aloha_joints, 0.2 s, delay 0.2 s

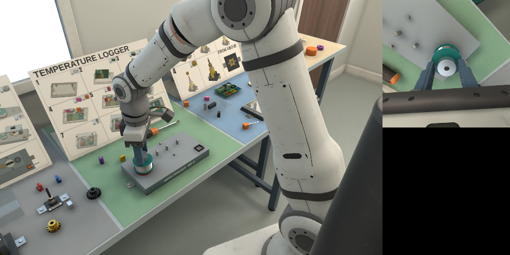R joints -32 21 113 0 46 -34, 462 251 89, 1 0 -100, -91 41 0, 41. Torso joints 412. Camera -158 328 644, 75 -28 -60, -36 -93 -1
[-0.557, 0.370, 1.968, 0.000, 0.797, -0.588, 0.37, 0.412]

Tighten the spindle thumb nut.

[-0.556, 0.372, 1.961, 0.002, 0.806, -1.517, 0.37, 0.412]
